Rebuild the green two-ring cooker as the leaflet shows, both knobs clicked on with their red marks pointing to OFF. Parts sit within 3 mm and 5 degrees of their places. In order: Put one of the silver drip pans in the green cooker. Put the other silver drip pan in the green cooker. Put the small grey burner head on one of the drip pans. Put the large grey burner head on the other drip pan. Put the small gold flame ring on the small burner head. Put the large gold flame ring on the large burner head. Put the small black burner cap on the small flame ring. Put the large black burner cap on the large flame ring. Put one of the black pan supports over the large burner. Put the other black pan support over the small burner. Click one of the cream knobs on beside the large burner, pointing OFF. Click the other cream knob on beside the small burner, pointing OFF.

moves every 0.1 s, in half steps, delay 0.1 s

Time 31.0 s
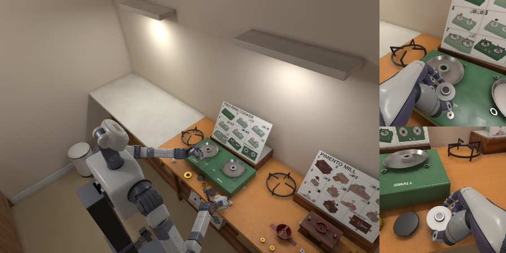C541 R508860478488580559598500520035t516513624i515580625m506545563r490542556l478542551e460810367 L488831548561579494491500400025t515481624i516428625m506455562r490457556l478459551e374803543

L605500468501536498500t503483497i501517496e574476490
L605502468500536500500e577472486
L603504466500534500500e581468484
L605504465500534500500
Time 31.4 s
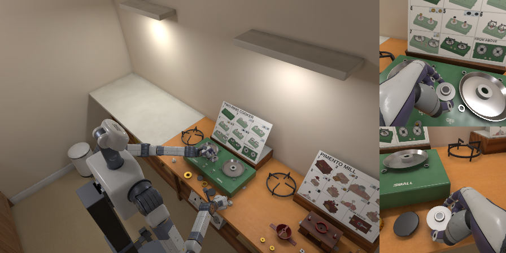C541 R508860478488580559598500520035t516513624i515580625m506545563r490542556l478542551e460809367 L510832541557579480466500406025t516481624i514428625m506455562r490457556l478459551e389798541

L603506466500534500500
L597508469498532499500
L584512472498528499500
L564518480500520500500e564456463
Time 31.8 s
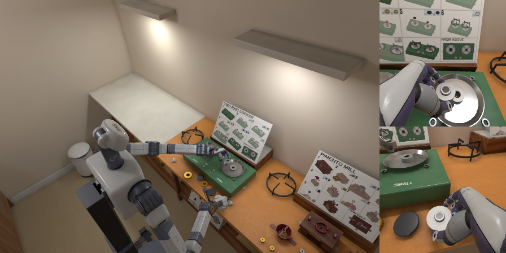C541 R508860478488580559598500520035t516512624i515580625m506545563r490542556l478542551e460810367 L531833534551579466445500417025t516481624i514428625m506455562r490457556l478459551e407790536

L540524489500514500500t500483496i503517496e549464474
L520524497e529476484
L504514501500502500500
L500504500
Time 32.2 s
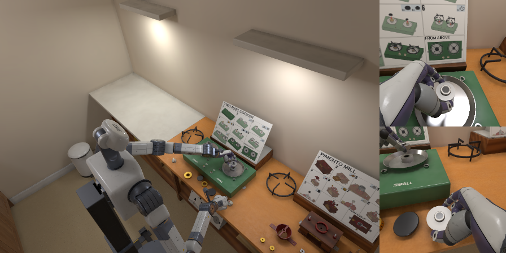C541 R508860478488580559598500520035t516513624i515580625m506545563r490542556l478542551e460810367 L538837531548579462438500422025t515481624i515428625m506455562r490457556l478459551e418783530

hold
L500500500
hold
L500502500
Rt500519497r500501500 L502506501
L501510498e507492497
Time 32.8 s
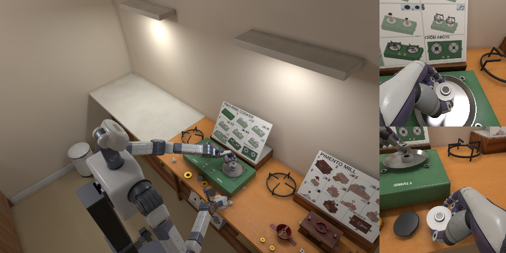C541 R508860478488580559598500520035t516513624i515580625m506545563r490542556l478542551e460810367 L538837531548579462438500422025t515481624i515428625m506455562r490457556l478459551e418782530

L501512498
L500510500
L499512502
L500516500
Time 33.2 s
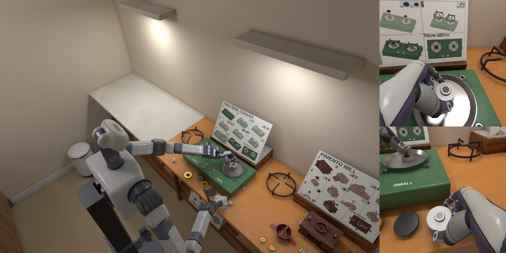C541 R508860478488580559598500520035t515513624i515580625m506545563r490543556l478542551e460809367 L538839531548579462438500422025t515481624i515428625m506455562r490457556l478459551e419781529

L500520500e506498495
L502502501500500500500e499500502
Lt500484497
L502500501
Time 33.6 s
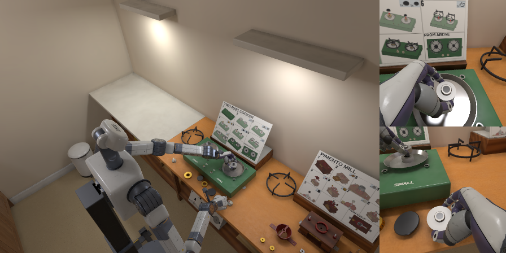C541 R508859478488580559598500520035t514513624i515580625m506545563r490543556l478542551e460810367 L538839531548579462438501422025t516481624i515428625m506455562r490457556l478459551e420781529

L498500499
hold
hold
hold
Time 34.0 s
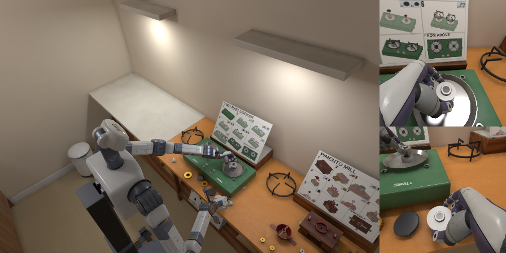C541 R508860478488580559598500520035t514513624i515580625m506545563r490543556l478542551e460809367 L538839531548579462438500422025t516481624i515428625m506455562r490457556l478459551e419781529

L500496500500500503500
L500494500
Rt502518498 L500494500495500506500e511480505
L499500502491500513500e519468501
L500504503492500511500
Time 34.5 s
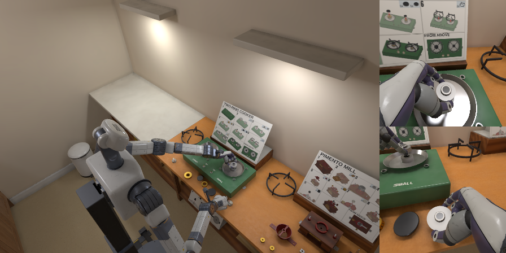C541 R508860478488580559598500520035t514513624i515580625m506545563r490543556l478542551e460809367 L538839531547580461438498422025t516481624i515428625m506455562r490457556l478459551e420780529

L500508500
L500510500
L500514500
L500518500
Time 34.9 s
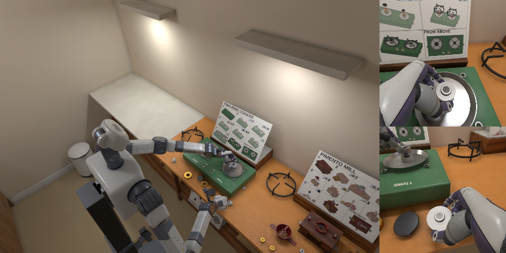C541 R508860478488580559598500520035t515512624i515580625m506545563r490543556l478542551e460809367 L538840531543580458438492422025t516481624i515428625m506455562r490457556l478459551e422777528

L500522500
L502502501
L500500500t499483497
L502496501500500500500t499484497i501513497
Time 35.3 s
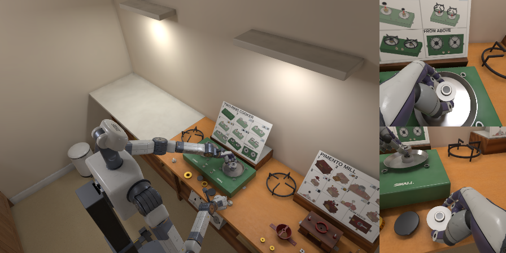C541 R508859478488580559598500520035t515512624i515580625m506545563r490543556l478542551e460809367 L538840531543580458438492422020t516479624i516433624m506455562r490457556l478459551e423777527

hold
Lt502484497i502514497
hold
L497498500
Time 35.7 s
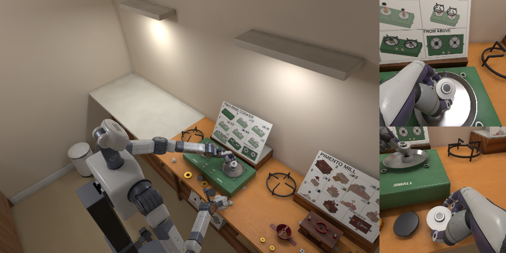C541 R508860478488580559598500520035t515512624i515580625m506545563r490543556l478542551e460809367 L538840531543580458438492422018t514476624i515434624m506455562r490457556l478459551e422777528

L490490503499496502500t501489498i501510498
L476486505497492500500t501494499i500504499
L460484511496484499500m500500501
L448490514494478501500r500500501
